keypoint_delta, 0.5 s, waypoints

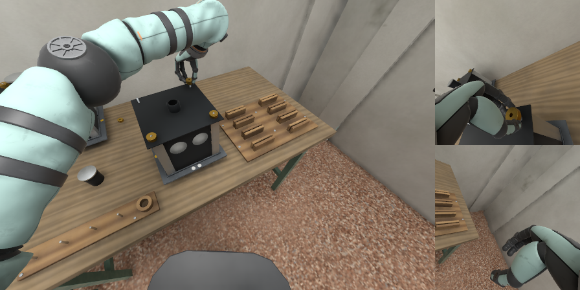R 427 179 253, 0 100 0, 60 0 80, 36, tips 12 15 104, 17 64 105, 4 64 105. L -100 292 502, 0 100 0, 89 0 -45, 15, tips 13 -24 105, 18 -53 105, 3 -51 105. Base. Head 2 42. Camera 1301, -1 80 60, 100 1 0

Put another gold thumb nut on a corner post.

R500500500503500503498500496t500499500i500500500m500500500 L500507500487500506514500494t503482495i499512496m501505498 B500500500 E501500
